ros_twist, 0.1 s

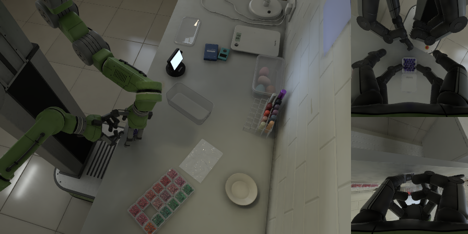R 270 -27 32, 64 35 -69, -39 92 10, 0, tips 0 -1 147, 18 11 108, -18 11 108, -18 -11 108. L 304 -12 32, -36 -18 -91, -42 91 -1, 99, tips 18 57 147, 18 -57 147, -18 -22 145, -18 23 145. Camera 613 -378 904, -16 47 -87, 96 27 -3

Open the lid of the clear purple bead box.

right_twist: {linear: {x: -0.024, y: -0.052, z: 0.023}, angular: {x: -0.27, y: 0.02, z: 0.52}}
right_gripper: {position: 0.000}
right_thumb: {thumb_x: 0.000, thumb_y: 0.000, thumb_z: 0.000}
right_index: {index_x: 0.000, index_y: 0.000, index_z: 0.000}
right_middle: {middle_x: 0.000, middle_y: 0.000, middle_z: 0.000}
right_ring: {ring_x: 0.000, ring_y: 0.000, ring_z: 0.000}
left_twist: {linear: {x: 0.073, y: -0.031, z: 0.073}, angular: {x: -0.06, y: -0.04, z: -0.15}}
left_gripper: {position: 0.099}
left_thumb: {thumb_x: 0.000, thumb_y: 0.000, thumb_z: 0.000}
left_index: {index_x: 0.000, index_y: 0.000, index_z: 0.000}
left_middle: {middle_x: 0.000, middle_y: 0.000, middle_z: 0.000}
left_ring: {ring_x: 0.000, ring_y: 0.000, ring_z: 0.000}
